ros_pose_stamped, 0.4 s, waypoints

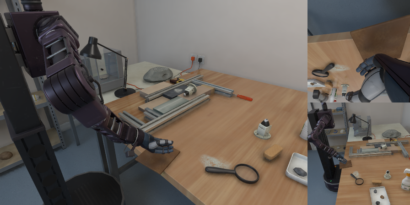R 264 -492 96, 71 -71 4, 33 27 -91, 48, tips 13 9 105, 18 70 106, 3 70 105, -10 71 102, -23 72 92. Camera -123 -846 552, 59 67 -46, 74 -67 -3
pose: {position: {x: 0.2642, y: -0.4916, z: 0.0958}, orientation: {x: -0.120, y: 0.681, z: -0.592, w: 0.415}}
gripper: {position: 0.0481}
thumb: {thumb_x: 0.0126, thumb_y: 0.0093, thumb_z: 0.1045}
index: {index_x: 0.0177, index_y: 0.0698, index_z: 0.1055}
middle: {middle_x: 0.0033, middle_y: 0.0702, middle_z: 0.1053}
ring: {ring_x: -0.0105, ring_y: 0.0706, ring_z: 0.1023}
little: {little_x: -0.0230, little_y: 0.0718, little_z: 0.0915}

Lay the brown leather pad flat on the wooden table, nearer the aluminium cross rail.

pose: {position: {x: 0.2278, y: -0.4722, z: 0.0958}, orientation: {x: -0.378, y: 0.577, z: -0.537, w: 0.486}}
gripper: {position: 0.0480}
thumb: {thumb_x: 0.0127, thumb_y: 0.0091, thumb_z: 0.1045}
index: {index_x: 0.0177, index_y: 0.0700, index_z: 0.1055}
middle: {middle_x: 0.0034, middle_y: 0.0704, middle_z: 0.1053}
little: {little_x: -0.0236, little_y: 0.0723, little_z: 0.0915}
